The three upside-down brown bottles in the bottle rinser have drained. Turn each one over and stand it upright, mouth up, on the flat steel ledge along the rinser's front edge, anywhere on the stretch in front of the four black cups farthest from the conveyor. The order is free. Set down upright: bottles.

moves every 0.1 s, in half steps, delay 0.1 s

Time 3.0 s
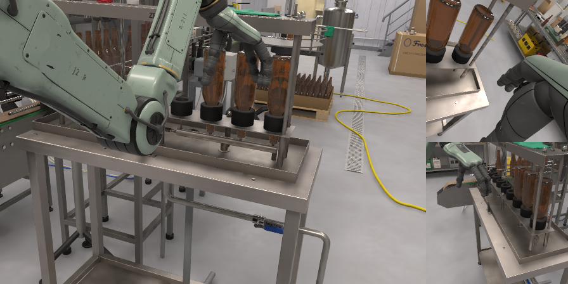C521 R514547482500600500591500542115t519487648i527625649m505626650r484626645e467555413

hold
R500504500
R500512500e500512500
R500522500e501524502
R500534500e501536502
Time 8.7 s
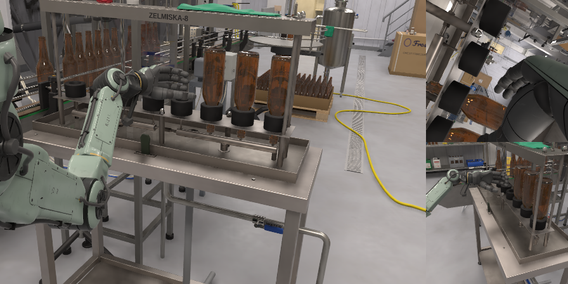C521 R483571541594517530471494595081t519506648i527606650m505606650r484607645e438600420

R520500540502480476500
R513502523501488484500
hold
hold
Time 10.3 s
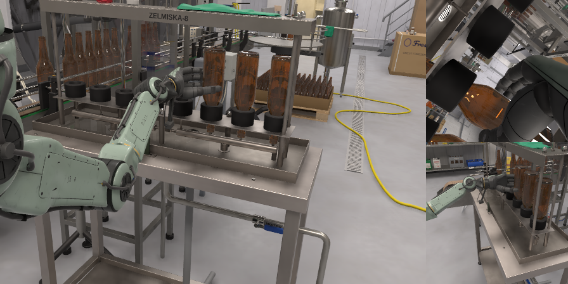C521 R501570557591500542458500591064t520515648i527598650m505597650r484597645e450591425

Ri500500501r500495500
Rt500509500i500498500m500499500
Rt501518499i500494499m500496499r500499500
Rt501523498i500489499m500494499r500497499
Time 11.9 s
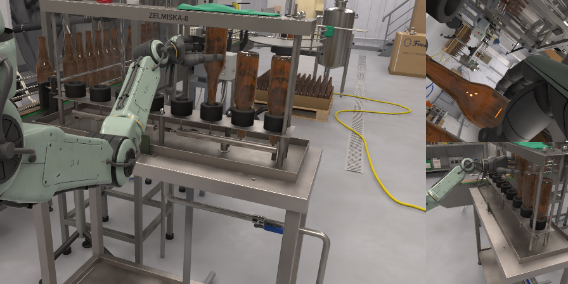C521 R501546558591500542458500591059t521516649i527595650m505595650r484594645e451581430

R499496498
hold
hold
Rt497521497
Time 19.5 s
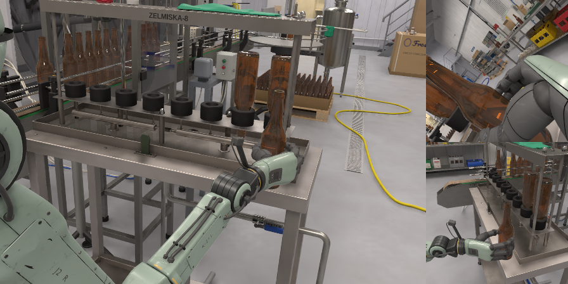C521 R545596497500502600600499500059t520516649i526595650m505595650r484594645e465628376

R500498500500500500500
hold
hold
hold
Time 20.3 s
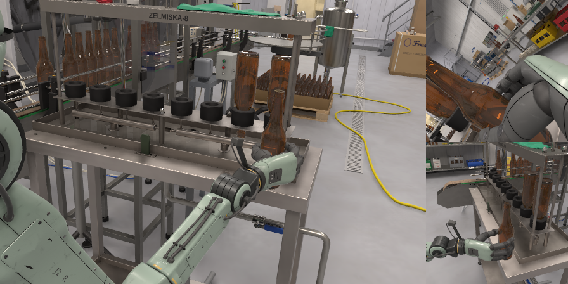C521 R545596497500502600600498500059t520516649i526595650m505595650r484594645e465628376

R500502497t500499500i500501500m500501500r500501500
R500502497
R500502497i500501500m500501500r500501500
R499502496t499500500i500501500m500501500r500501500
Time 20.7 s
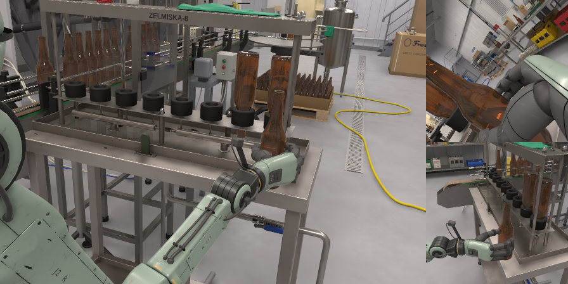C521 R545596497500502600600498500063t520514649i527596650m505596650r484595645e465628375

R500500490t500499500i500502500m500502500r500502500
R501498484t500495500i500505500m500505500r500506500
R501498479t500491500i500508500m500508500r500510500
R498496474i500507500m500508500r500509500
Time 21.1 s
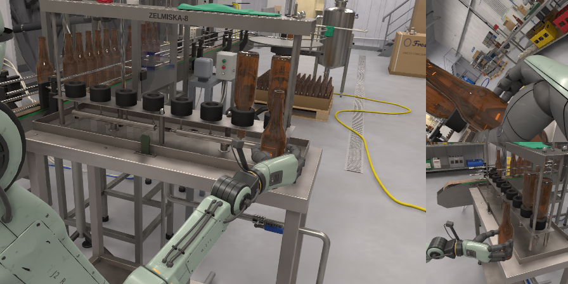C521 R545597494500502600600498500070t520511649i527600650m505600650r484599645e464629374

R483488465498508501500t499496500
R467478457497516502500
R448466464497518502500t500501500
R432458476498518501500i501501500
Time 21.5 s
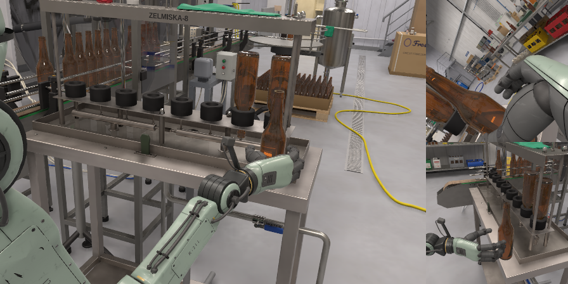C521 R541593486508504600600500492081t519505649i527605650m505606650r484606645e460632369

R423454498500520500500
R420452521501520502500
R424450545503518500500
R434450568503516500500
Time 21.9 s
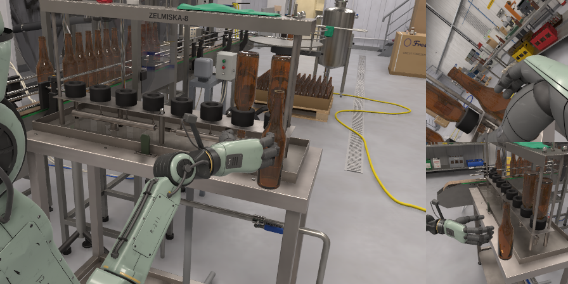C521 R525583487523504597597501477081t520506649i528606650m505606650r484606645e453633371

R453452586503514500500
R473458596504514499500
R488462600503514498500
R498464600502514499500
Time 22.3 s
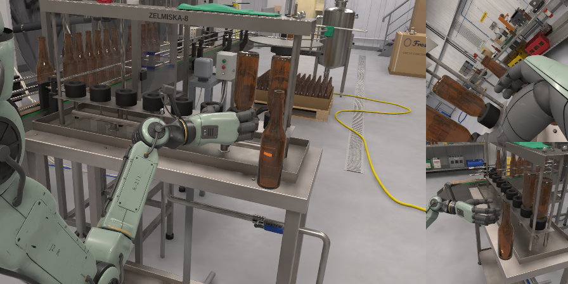C521 R517574503533502594594501467081t520506649i528606650m505606650r484606645e450625390

R506466594502514499500
R510470586502512499500
R512476572500510500500
R511482557500508500500
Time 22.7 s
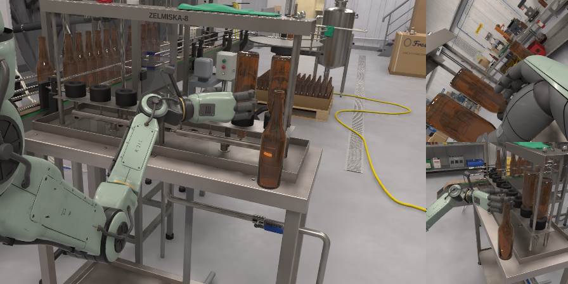C521 R518566526544500590590500456081t520506649i528606650m505606650r484606645e451609410

R508490537500506500500
hold
hold
hold
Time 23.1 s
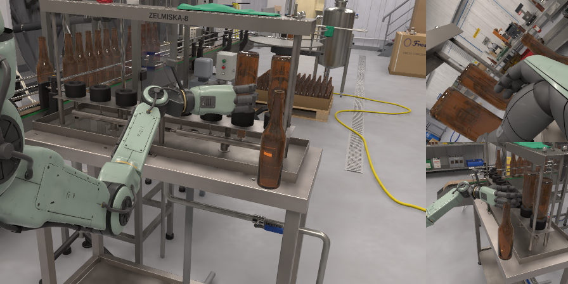C521 R520564533547500588588500453081t520506649i528606650m505606650r484606645e451600418

hold
R501500502
hold
hold
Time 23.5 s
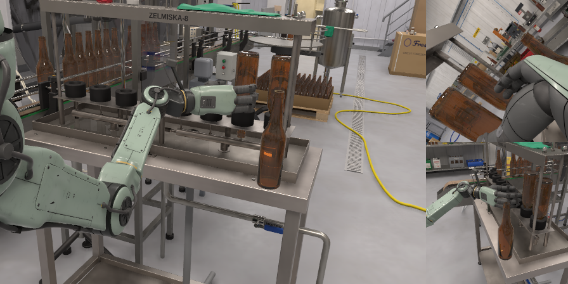C521 R520564533547500588588500453081t520506649i528606650m505606650r484606645e451600418

R504500505
R516502528
R528502554
R531500557
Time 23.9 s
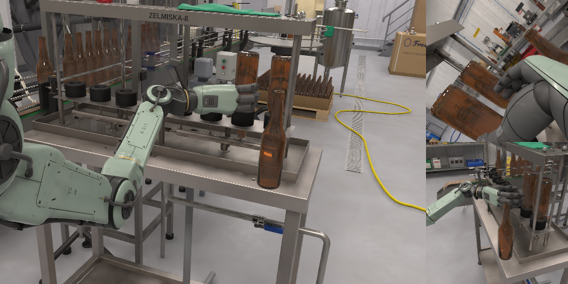C521 R521564535547500588588500453081t520506649i528606650m505606650r484606645e452598420

R525500546t500501500i500499500m500499500r500499500
R516500531t500504500i500496500m500495500r500495500
R509498518
Rt500504500i500496500m500495500r500495500
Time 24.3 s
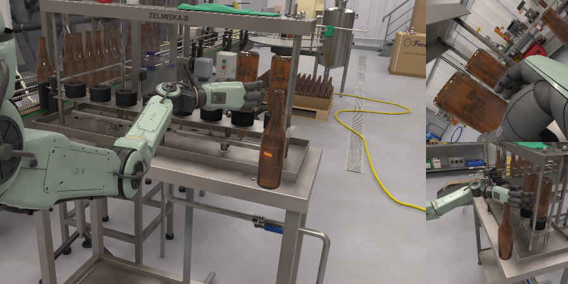C521 R527565546547500588588500453076t520509649i528604650m505603650r484603645e455585427

R502498503t500504500i500496500m500495500r500495500
Rt500504500i500496500m500495500r500495500
Rt500504500i500495500m500495500r500495500
Rt500499500i500495500m500495500r500495500
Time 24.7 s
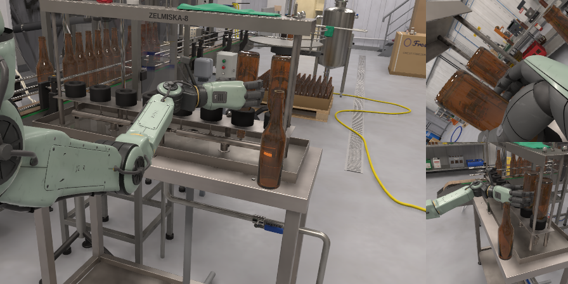C521 R527564547547500588588500453068t520512649i527599650m505598650r484598645e456583428

Ri500495500m500495500r500495500
Ri500495500m500500499r500495500
Ri500495500r500495500
Rt500503500i500499500m500498500r500499500
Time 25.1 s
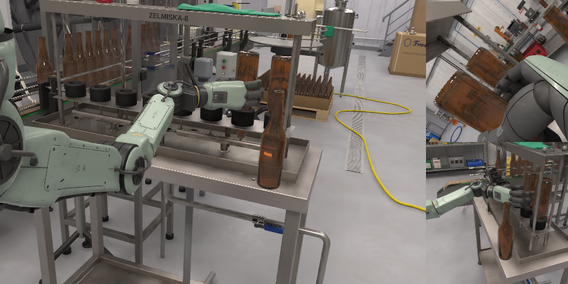C521 R528564547547500588588500453065t520510649i528593650m505595650r484592645e456583428

Rt500512499i500496499m500495499r500499500
R498490501t501520498i499491498m500493499r500498499
R500476500t501522498i499489498m500493499r500497499
R500454500t502521498
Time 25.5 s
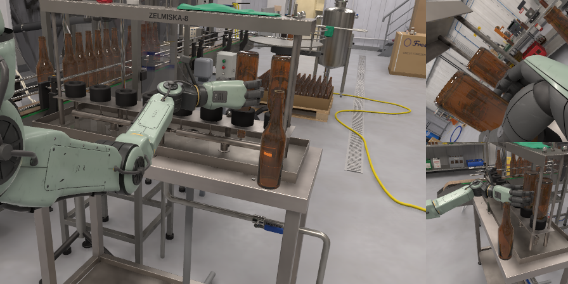C521 R527564547547500588588500453061t519513649i527593650m505593650r484592645e456583428

R500436497t502522498i500488499m501492499
R500424497
R499420498
R500434500
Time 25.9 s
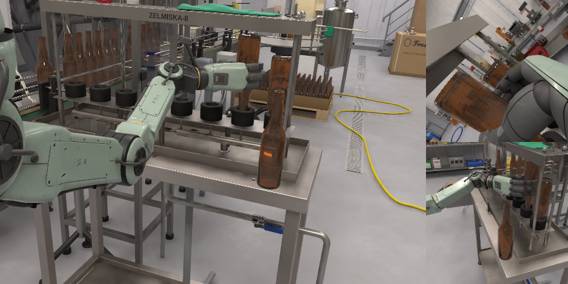C521 R528550547547500588588500453061t519512649i527592650m505593650r484592645e456579430

R500450500
R500468497
R500480497
R499490498
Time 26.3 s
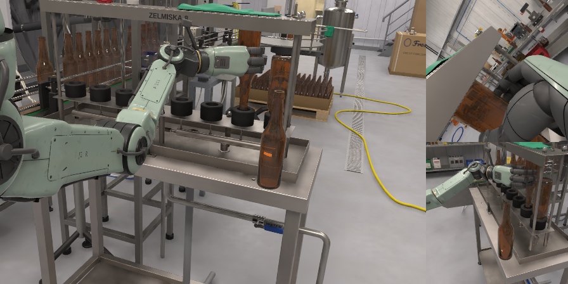C521 R528540547547500588588500453061t519512649i527592650m505592650r484592645e457574432

hold
hold
Rt503523497
hold
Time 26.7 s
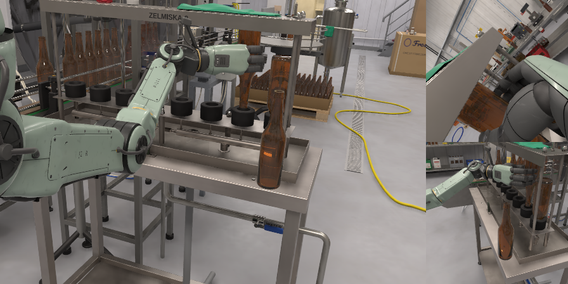C521 R527540547547500588588500453061t519512649i527592650m505592650r484592645e457574432

hold
hold
hold
hold
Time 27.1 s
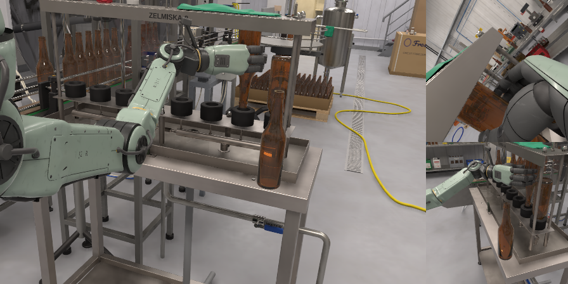C521 R527540547547500588588500453061t519513649i527592650m505593650r484592645e457574432

R495494486494500502500
R492492476486500505500
R491492474483500508500
R492492476482500506500
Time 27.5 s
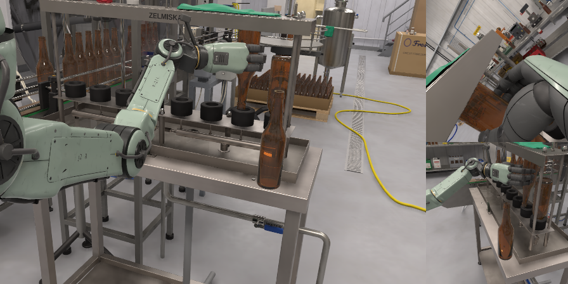C521 R527540545547506588588500453061t519513649i527592650m505593650r484592645e456576432

R493496480484500505500
R493500485485500507500
R495508486486500505500
R495518486488500504500
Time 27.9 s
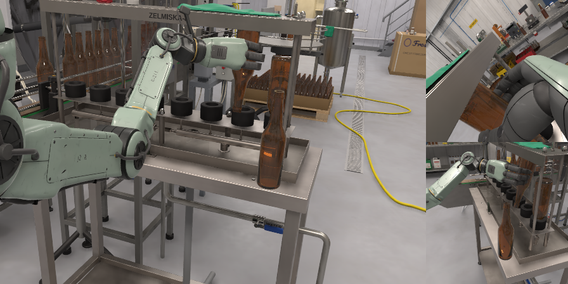C521 R525540540546521586588498453061t520513649i527592650m505593650r484592645e456577431

R495534484490500503500
R493542480488500501500
R490536477481498495500
R488526474473496485500
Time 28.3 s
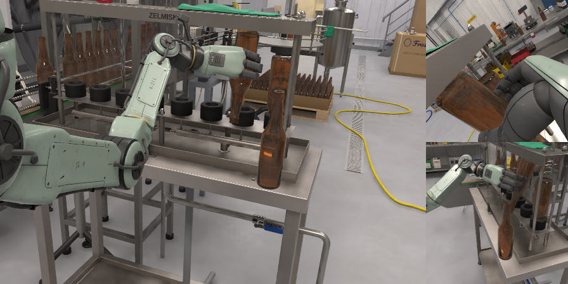C521 R523548536546530584589494454061t520513649i527592650m505593650r484592645e455581429

R487520472471496482500
R486520475468496481500
R486520478468496481500
R487518480468494481500
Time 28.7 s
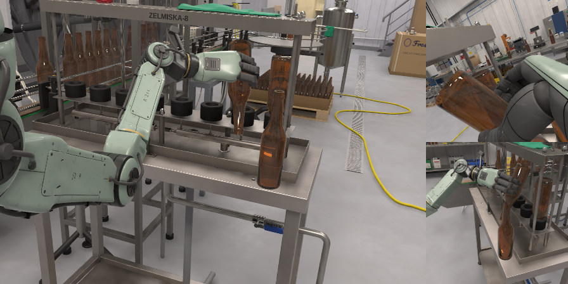C521 R521554531547541578588475460061t520513649i527592650m505593650r484591645e453589426

R490516480468494481500
R490516480468494481500
R488516481470494480500
R489516483470494480500
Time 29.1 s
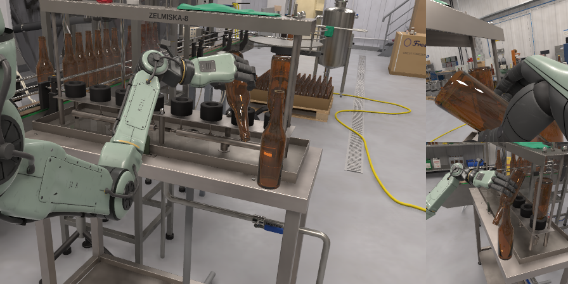C521 R518559526551553567583451475061t520513649i527592650m505592650r484591645e452594422

R489516483470494480500
R492516483470494480500
R493516485470494480500
R493516485468494481500t500523498r500498500
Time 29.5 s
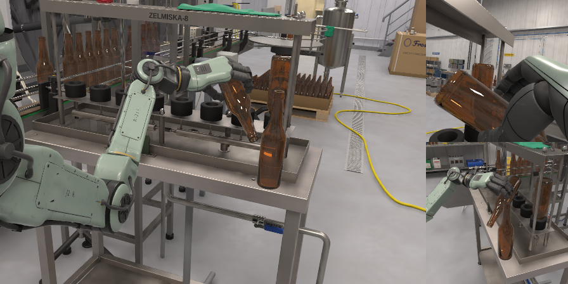C521 R517563522557560556575435492061t520513649i527592650m505592650r484591645e450599419

R495516484470494480500
R496516485470494480500
R496518485470492480500
R498514487470492480500
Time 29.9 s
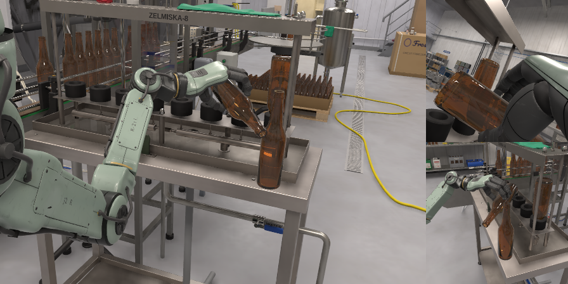C521 R516568518564562544564424513061t520512649i527592650m505592650r484591645e450604415

R499518486470494480500
R499516486471494479500
R496520485470492480500
R498518487470492480500
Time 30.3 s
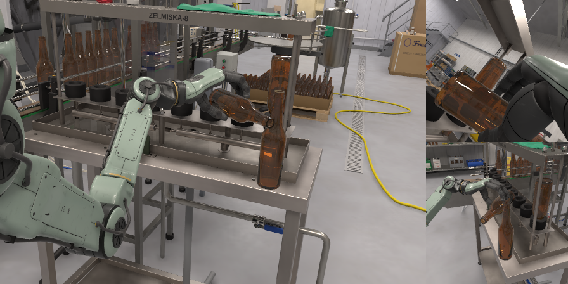C521 R516572515572561533550421534061t520512649i527592650m505592650r484591645e449608411

R499518486470494477500
R499518486470494477500
R499518486470492480500
R499518486470492480500
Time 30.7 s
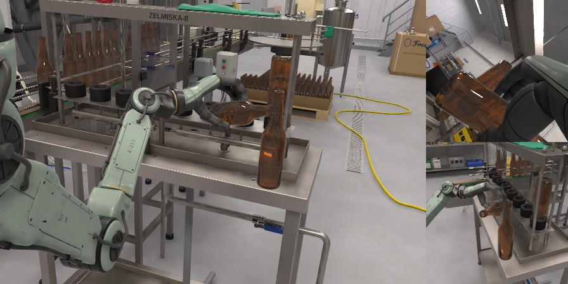C521 R516576512580555524535424555061t520512649i527592650m505592650r484591645e449612407

R499520486471494479500
R499520486471494479500
R499520488470494477500
R500522487470494477500
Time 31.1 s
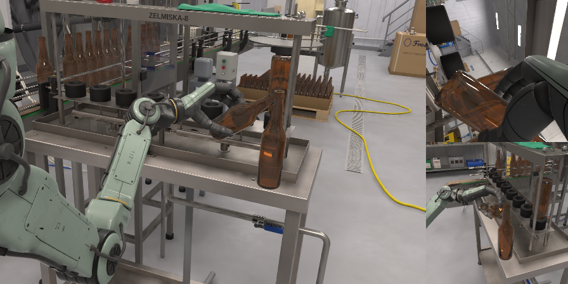C521 R516580509587547517522433571061t520512649i527592650m505592650r484591645e449616402

R500522487471494479500
R500522487471494479500
R502522489470492477500t499523497i500488498m500493498
R503526490470492477500
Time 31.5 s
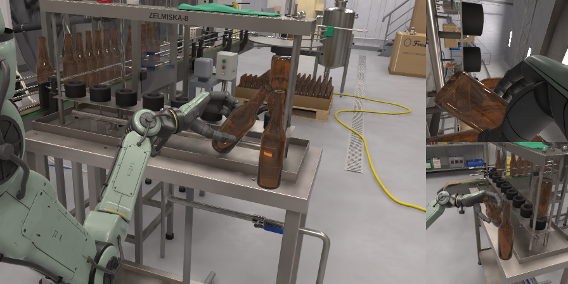C521 R517585506594533512506451587061t520512649i527592650m505592650r484591645e448620398

R504524492471494479500
R505526494471494479500
R508528497472492476500
R510530500472492476500
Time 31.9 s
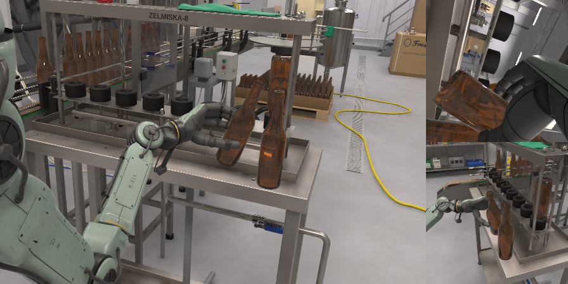C521 R518591504598519511494472596061t520512649i527592650m505592650r484591645e449623393

R514532505473492478500
R516532508473492478500
R514530509477492480500
R514524509483494485500t498523497
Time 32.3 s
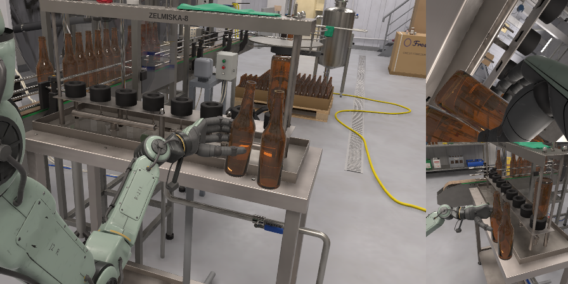C521 R521598506599504515485494599061t520512649i527592650m505592650r484591645e450625390

R508512504490496493500
hold
R499498498
hold
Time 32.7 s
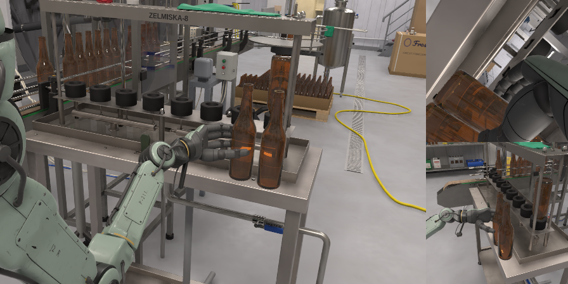C521 R523600507598500517483501598061t520512649i527592650m505592650r484591645e451625389

hold
R498502501
R496506501
R496508501
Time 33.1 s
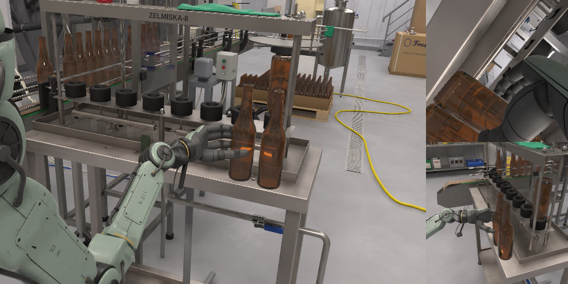C521 R523601507598500517483501598061t520512649i527592650m505592650r484591645e450625389

R497508500
R500508500
R500510500
R500498500500500500500
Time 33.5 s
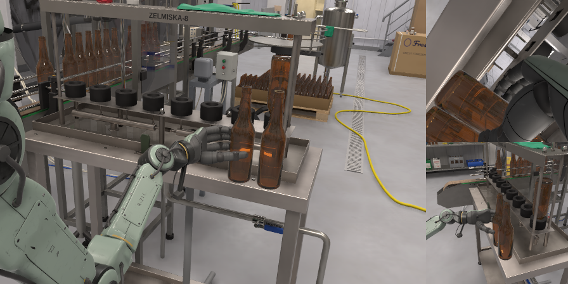C521 R522602507598500517483501598061t519512649i527592650m505592650r484591645e450625389

R500498500
hold
hold
hold
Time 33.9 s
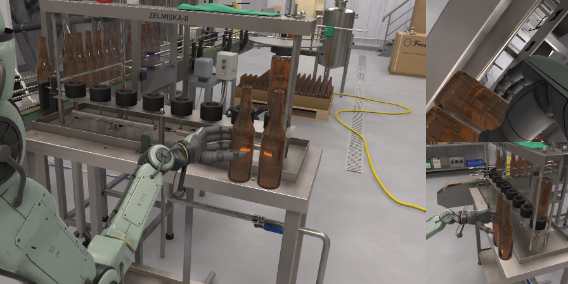C521 R522602507598500517483501598061t519512649i527592650m505592650r484591645e450625389

hold
Rt499522497i500489498
R500502500t499511499i500495499m500497499r500499500
Rt501500500i500501500m500501500r500501500
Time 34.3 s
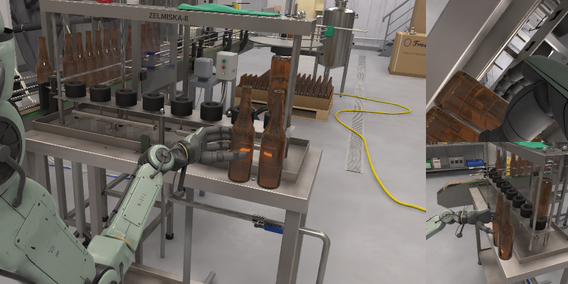C521 R522602507598500517483501598061t519512649i527592650m505592650r484591645e450625389

Rt500499500
Ri500501500m500501500r500501500
R497502500m500501500r500501500
R494500499t500499500i500502500m500502500r500502500
